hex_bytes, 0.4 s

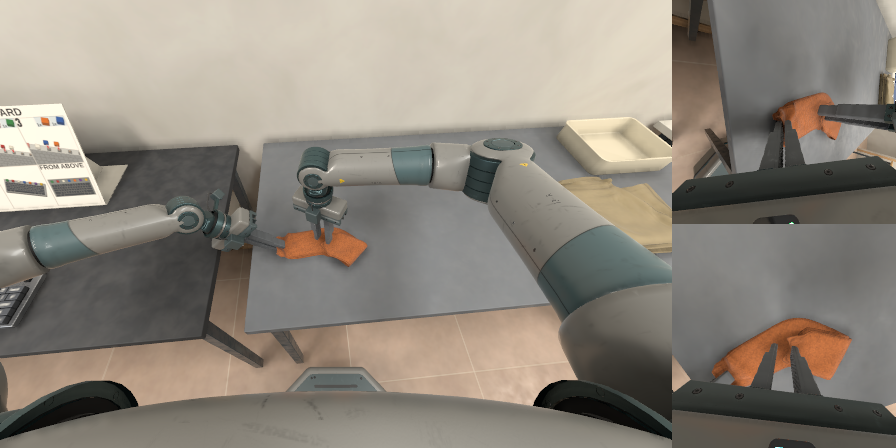R -35 642 410, 2 100 -1, 90 -3 -43, 25. L -163 654 388, 65 74 14, 73 -67 16, 5. Base. Head 0 54. Camera 1472, 0 82 58, 100 0 0

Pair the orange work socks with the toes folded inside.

7F97796A682D808801C6E800800800800800800FA6800800800800800
